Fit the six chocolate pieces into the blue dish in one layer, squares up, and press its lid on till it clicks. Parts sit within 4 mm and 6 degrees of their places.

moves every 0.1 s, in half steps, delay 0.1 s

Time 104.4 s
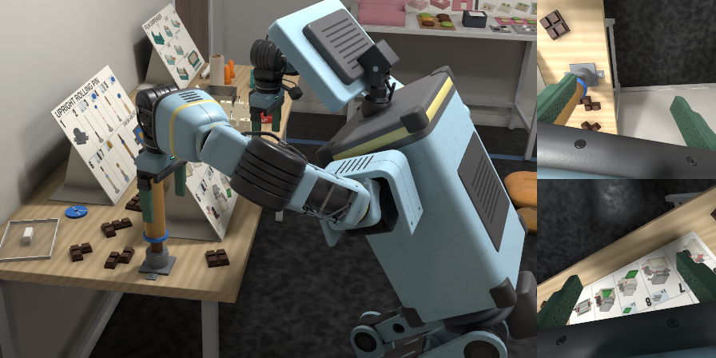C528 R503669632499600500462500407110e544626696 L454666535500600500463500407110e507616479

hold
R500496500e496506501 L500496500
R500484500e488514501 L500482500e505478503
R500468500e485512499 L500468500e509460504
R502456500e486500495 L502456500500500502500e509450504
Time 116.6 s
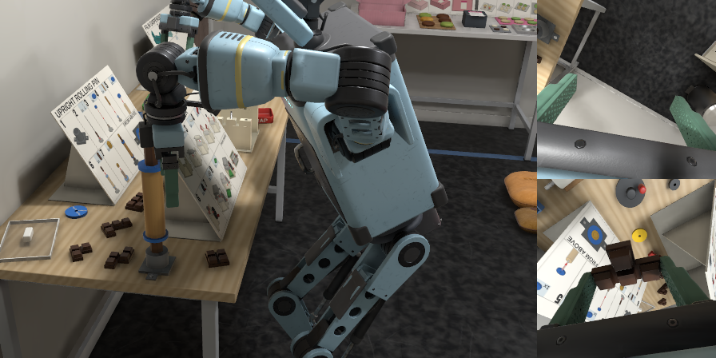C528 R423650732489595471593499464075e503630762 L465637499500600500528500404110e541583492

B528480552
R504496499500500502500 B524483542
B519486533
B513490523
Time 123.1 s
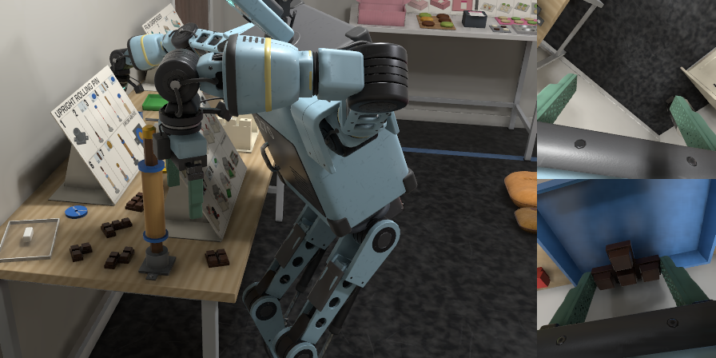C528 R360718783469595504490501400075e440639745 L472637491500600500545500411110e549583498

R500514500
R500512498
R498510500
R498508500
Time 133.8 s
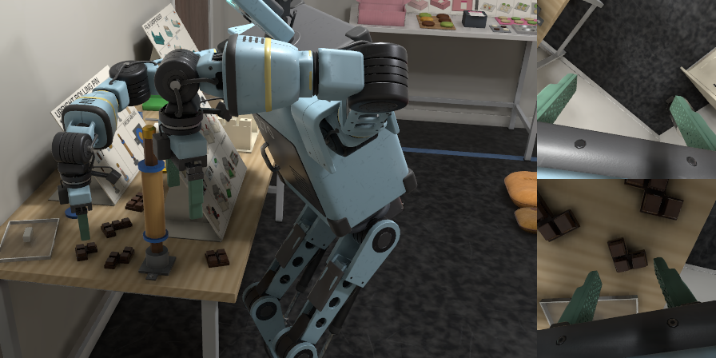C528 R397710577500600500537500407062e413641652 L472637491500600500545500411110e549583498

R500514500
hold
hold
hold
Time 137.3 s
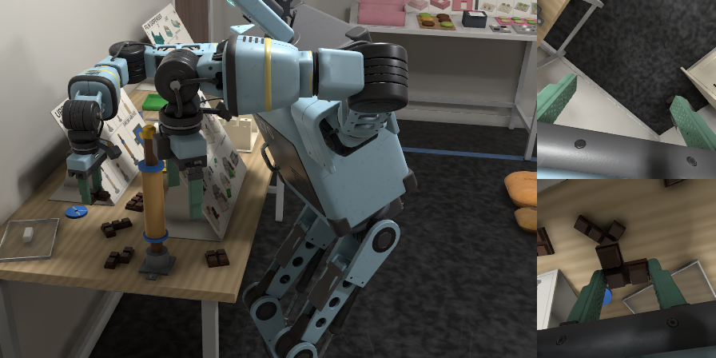C528 R398696601500600503475503403049e408633672 L472637491500600500545500411110e549583498

R512470620505576497500
R513470622505574497500
R514470620505574495500
R514470618505576495500
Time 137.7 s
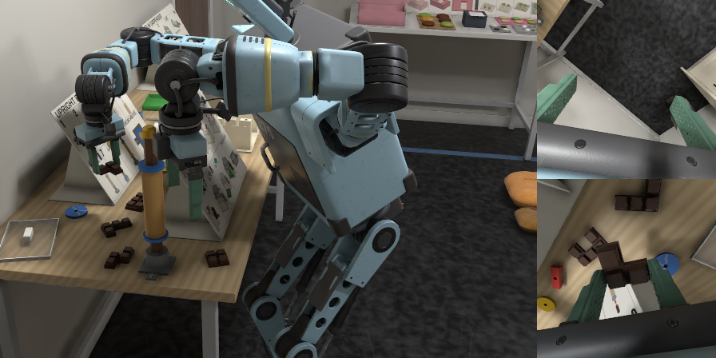C528 R401689627505600504427506432049e410630697 L472637491500600500545500411110e549583498

R512470618503576495500e545488613
R512470618503574495500e558486616
R514472618503574495500
R512470618501576496500
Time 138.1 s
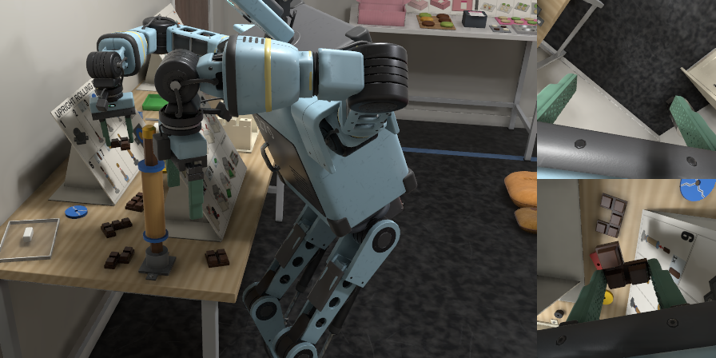C528 R404682652509600501402509482049e420627723 L472637491500600500545500411110e549583498

R514474618501576494500
R511468617501574494500
R511470617501574494500
R511470615499572496500
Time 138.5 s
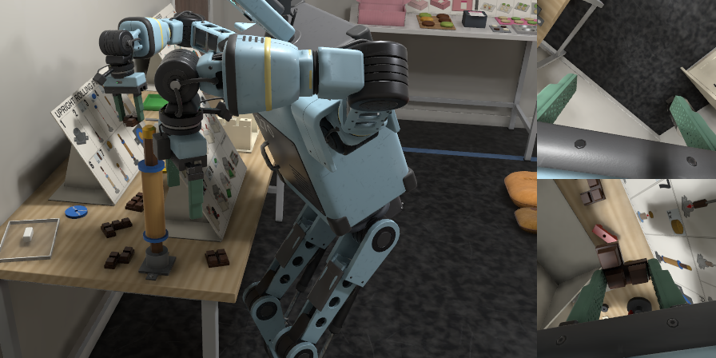C528 R407676678512599494409514539049e439628744 L472637491500600500545500411110e549582498

R511470615499572496500e598522559
R509470615497574497500e596526547
R509472615497574497500e589524536
R507470616498572499500e585520527
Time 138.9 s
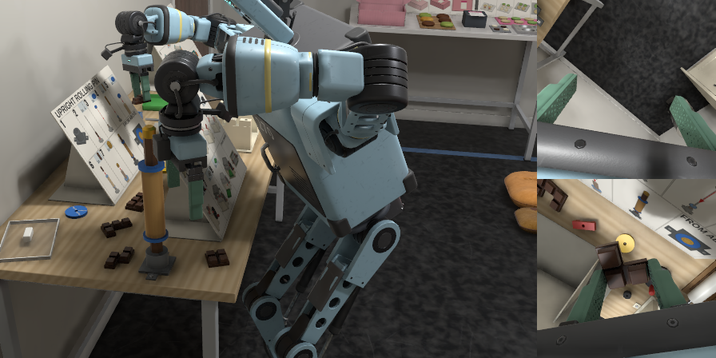C528 R409669703509598485444517581049e461633757 L472637491500600500545500411110e549583498

R501476617498574499500e576508519
R493482617498574499500e565484513
R481490618498574499500e554478510
R468498617498574500500e532488505
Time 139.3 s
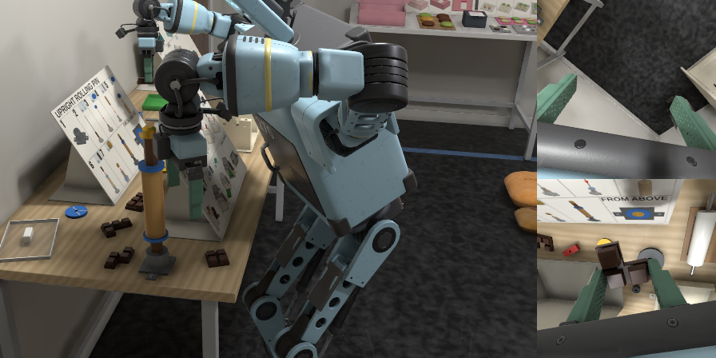C528 R409665729501598480497520598049e478634762 L472637491500600500545500411110e549583498

R455510612498574500500e511498502
R441522607498574500500e487498499
R430536595499572502500e472500496
R423552584499574504500
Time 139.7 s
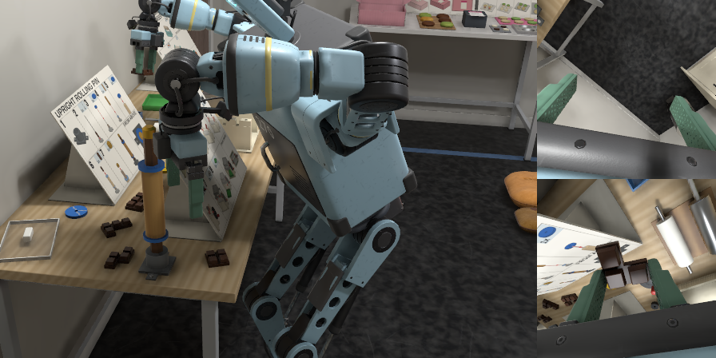C528 R399667754489597480550523584049e481632762 L472637491500600500545500411110e549583498

R419568565499574504500
R420584542501574504500
R423598521501576504500
R429604503501576504500
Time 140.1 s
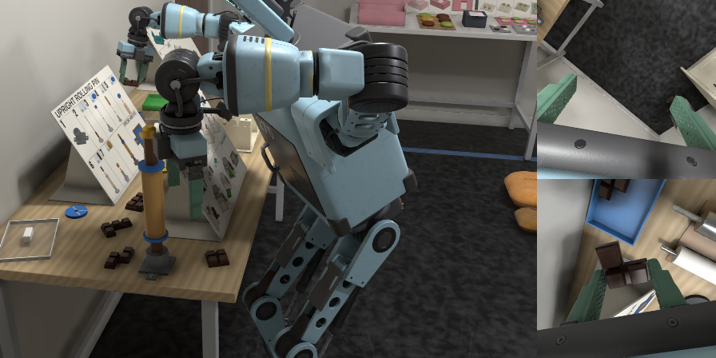C528 R382683766477597488586526544049e472632761 L472637491500600500545500411110e549583498

R436600491501570506500
R443590487503562505500
R454574486503544503500
R464558486500520502500
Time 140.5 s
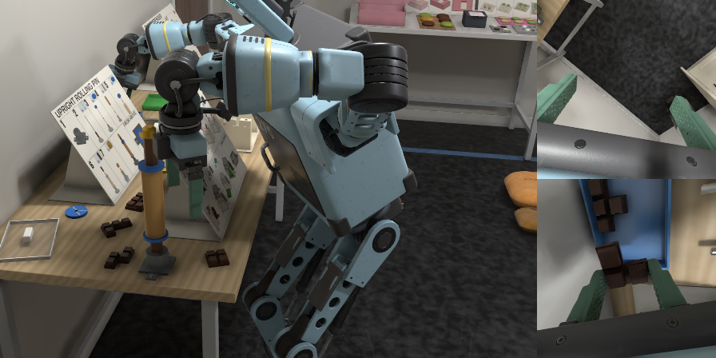C528 R369704765471596501596529497049e461632757 L472637491500600500545500411110e549583498

R475540490
R484526494
R490514494
hold
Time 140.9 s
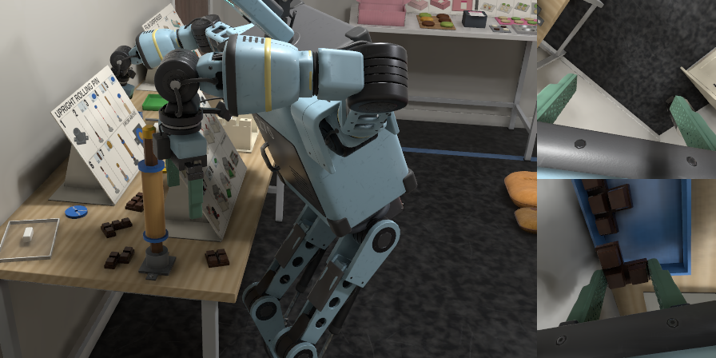C528 R365711764471596503595529492049e453633754 L472637491500600500545500411110e549583499

hold
R500500500
hold
R496500501
R488500501500502500500
R484502500
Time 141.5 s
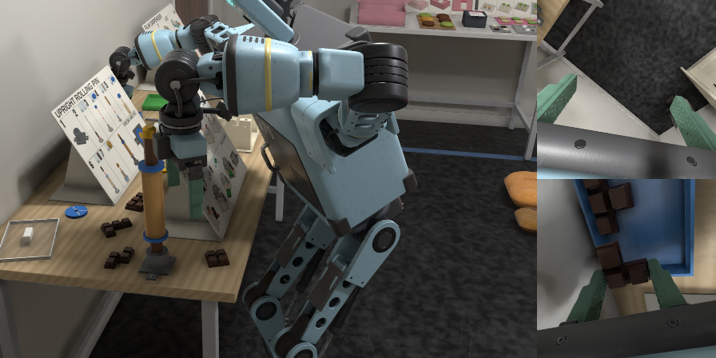C528 R364712764471596503595529492049e453633753 L472637491500600500545500411110e549583499

R485502499
R490502500
R494504501
R498508500
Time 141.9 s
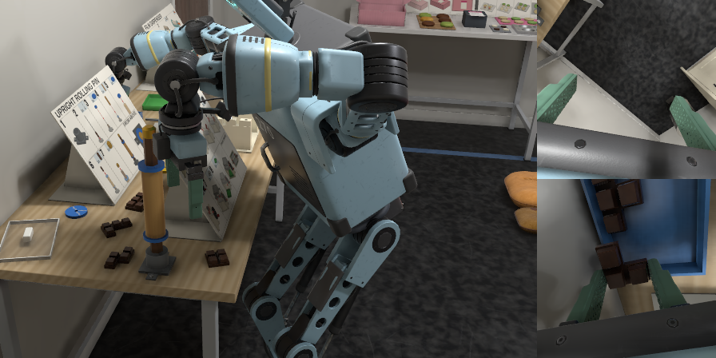C528 R361712764471596503595529492049e449634752 L472637491500600500545500411110e549583498

R500512500
R500514500
R500514500
R500516500
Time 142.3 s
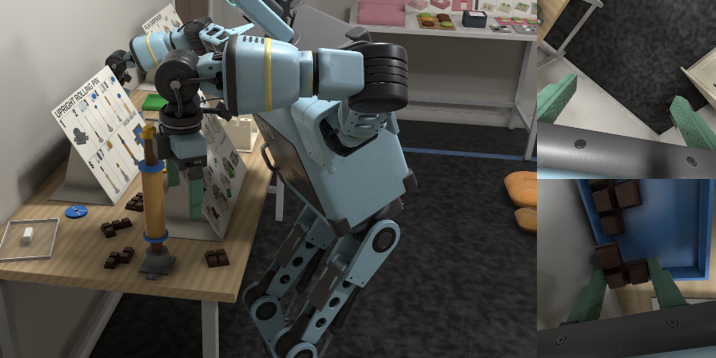C528 R361715764471596503595529492049e448635751 L472637491500600500545500411110e549583498

R500516500
R500514500
R500512500
R500510500
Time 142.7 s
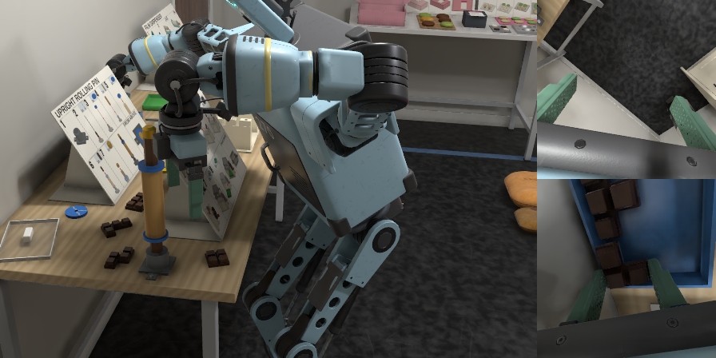C528 R361718764471596503595529492049e447635750 L472637491500600500545500411110e549583498

R500506498
R500504498
hold
hold
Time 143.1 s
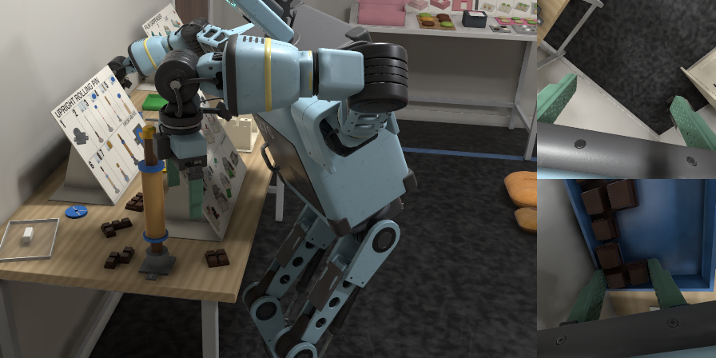C528 R361720764471596503595529492049e446636750 L472637491500600500545500411110e549583498

hold
R500500500500500500510
R500500500500500500506
hold
hold
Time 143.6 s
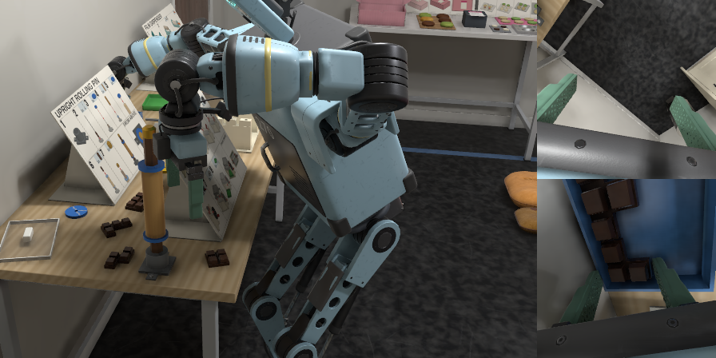C528 R361720764471596503595529492055e446636750 L472637491500600500545500411110e549583498

R498500500
R496500501
R496500499
hold
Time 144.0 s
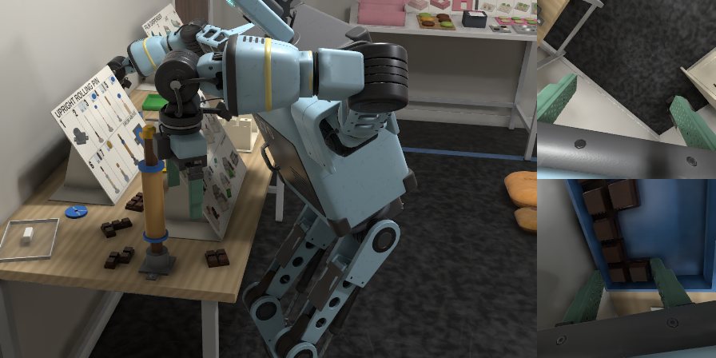C528 R360720764471596503595529492055e446636749 L472637491500600500545500411110e549583498

R498498499
hold
R500496498
R500490500
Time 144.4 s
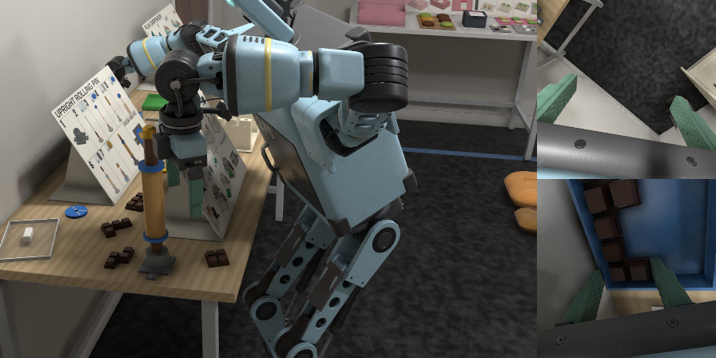C528 R360720764471596503595529492056e446636749 L472637491500600500545500411110e549583498

R502480501
R502470501
R502468501
R500472500
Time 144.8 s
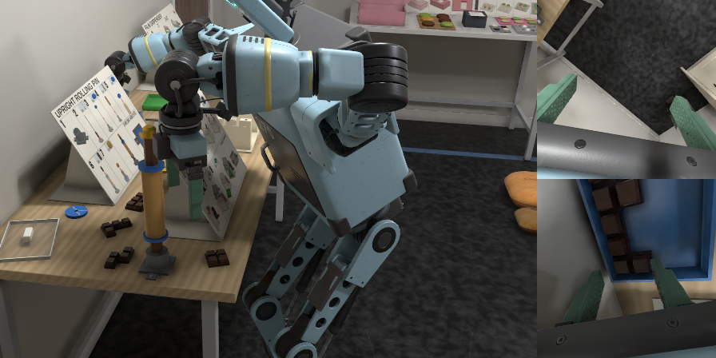C528 R360714764471596503595529492055e447635750 L472637491500600500545500411110e549583498

R500480500
hold
hold
hold
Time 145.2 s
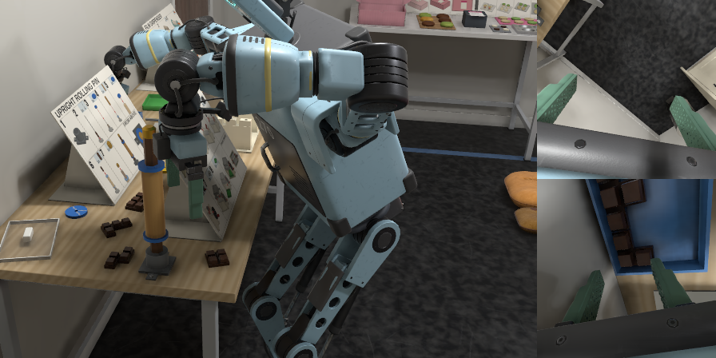C528 R360711764471596503595529492055e449634751 L472637491500600500545500411110e549583498

R511482502500500500507
R524462505
R537438508
R545422508498498499500
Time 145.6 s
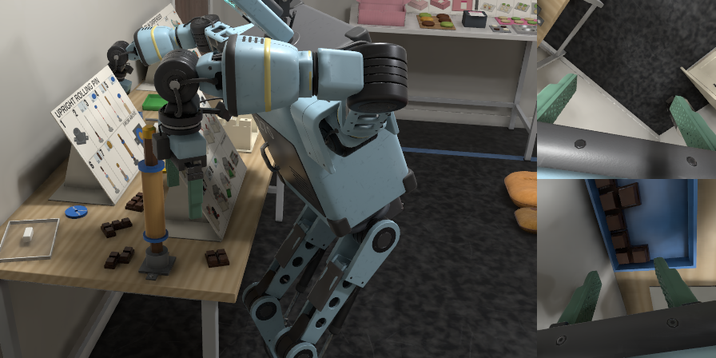C528 R364705764471596503595529492062e453633754 L472637491500600500545500411110e549583498

R556408509498492499500
R562400508499484496500
R566398509499480496500e564498520
R574406507499478496500
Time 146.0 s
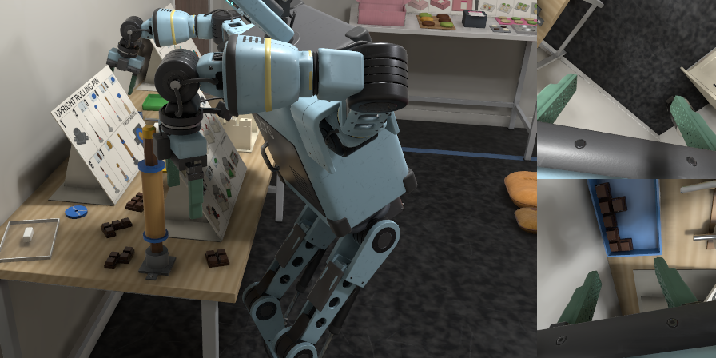C528 R376685766472596501596528499062e467629759 L472637491500600500545500411110e549583498

R591434501499478494500
R606466495501478494500
R608510489501478496500e596502508
R605550483499478496500e595512502
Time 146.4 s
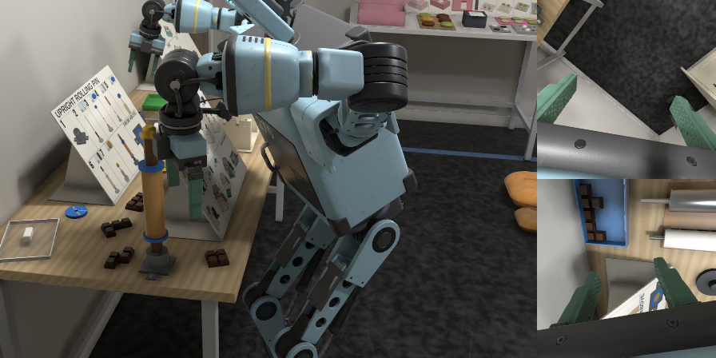C528 R397673766475597497596525515062e484629763 L472637491500600500545500411110e549583498

R598572481499480494500e592514497
R591580476499480494500e584512492
R580580458499478496500e571512489
R570574438501478496500e555508489
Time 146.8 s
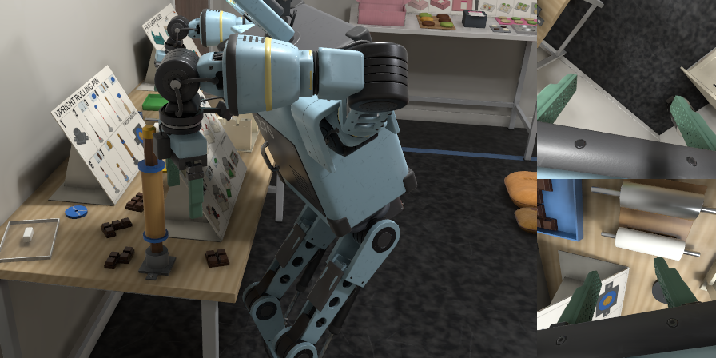C528 R418689761479598493593522529062e504631762 L472637491500600500545500411110e549583498

R543556414501480496500e523504494
R516538393501480496500e484502502
R489520383503478495500e451500510
R474508381503478495500e423498512
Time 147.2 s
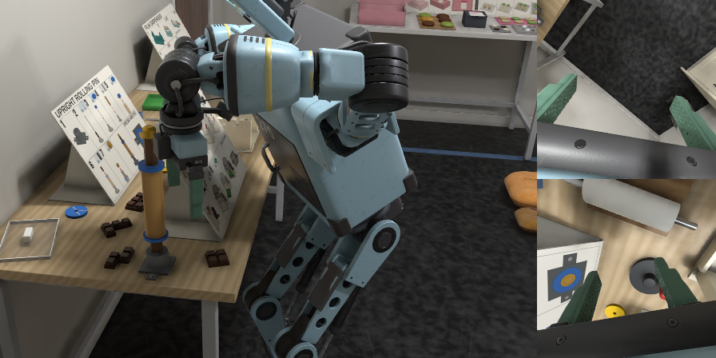C528 R425699741483598492588519544062e510632761 L472637491500600500545500411110e549583498

R468502382501480496500e408500510
R466500383501480496500e394502505
R466500385501480496500e386506496
R466500383501478498500
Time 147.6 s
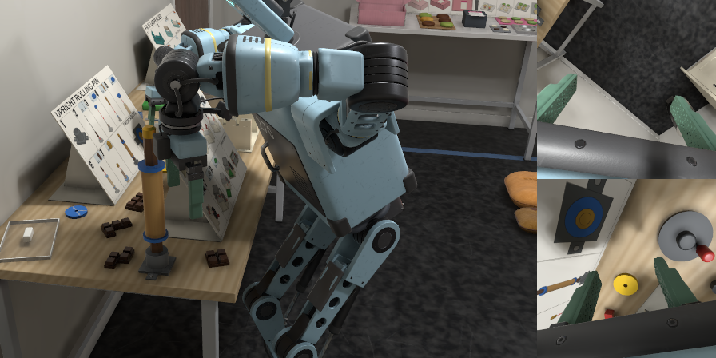C528 R418700715487599491580516558062e491632763 L472637491500600500545500411110e549583499

R468500382501478498500
R470500382501480498500
R472500381501480498500
R476500380503480497500
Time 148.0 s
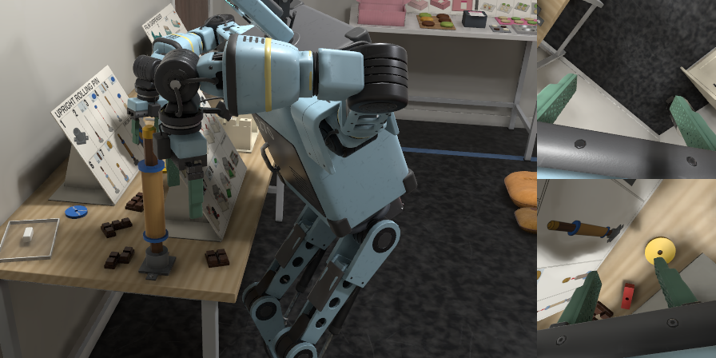C528 R411700688491599491570513570062e463633758 L472637491500600500545500411110e549583499

R483500379503480497500
R491500377501478498500e390496417
R495498378502478500500e400494409
R500498379502480500500e408492399
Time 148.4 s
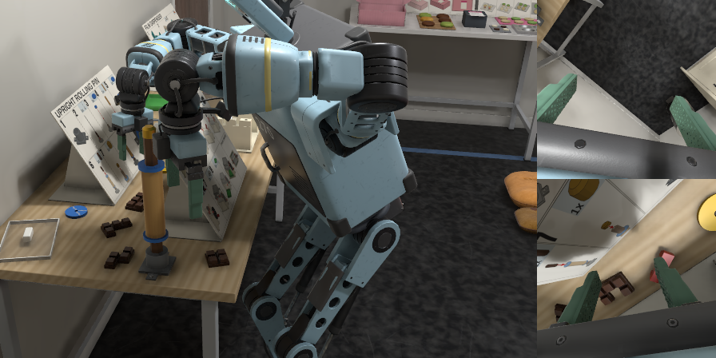C528 R408700662494600492558510581062e436633742 L472637491500600500545500411110e549583499

R506502379503480497500e418500390
R506500377503478497500e428504381
R508498377501478498500e441498382
R508500379502480500500
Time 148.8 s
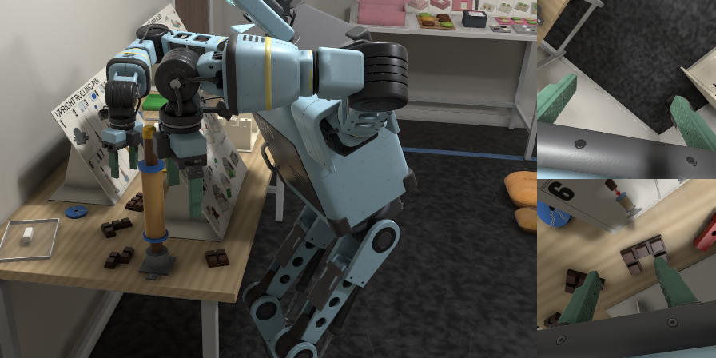C528 R409700635498600494544506589062e417632717 L472637491500600500545500411110e549582499

R506498379502480500500
R508500379502478500500
R508502379502478500500
R508502379502480500500e496500373
